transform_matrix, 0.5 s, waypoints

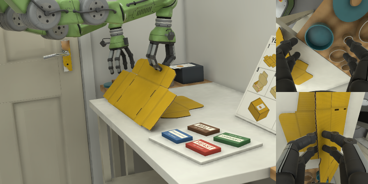R 611 -44 163, -14 0 -99, -99 -2 14, 0, tips 18 -8 146, 18 7 144, -18 6 144, -18 -8 146. L 588 362 101, 6 -10 -99, 73 69 -2, 105, tips 18 60 147, 18 -61 147, -18 -61 146, -18 61 147. Base. Camera 10 -1593 467, 30 92 -23, 94 -33 -7
right matrix: 0.022 -0.989 -0.143 0.611 -1.000 -0.022 -0.001 -0.044 -0.002 0.143 -0.990 0.163; gripper: 0.000; thumb: 0.018 -0.008 0.146; index: 0.018 0.007 0.144; middle: -0.018 0.006 0.144; ring: -0.018 -0.008 0.146
left matrix: -0.683 0.728 0.065 0.588 0.721 0.685 -0.103 0.362 -0.120 -0.024 -0.993 0.101; gripper: 0.105; thumb: 0.018 0.060 0.147; index: 0.018 -0.061 0.147; middle: -0.018 -0.061 0.146; ring: -0.018 0.061 0.147
base: 0.000 0.000 0.000

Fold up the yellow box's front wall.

right matrix: 0.023 -0.998 0.064 0.514 -1.000 -0.023 0.002 -0.046 -0.001 -0.064 -0.998 0.206; thumb: 0.018 0.005 0.138; index: 0.018 -0.001 0.142; middle: -0.018 -0.002 0.142; ring: -0.018 0.012 0.134
left matrix: -0.809 0.588 0.027 0.588 0.586 0.809 -0.043 0.370 -0.047 -0.019 -0.999 0.109; middle: -0.018 -0.061 0.147
base: -0.001 0.001 0.000
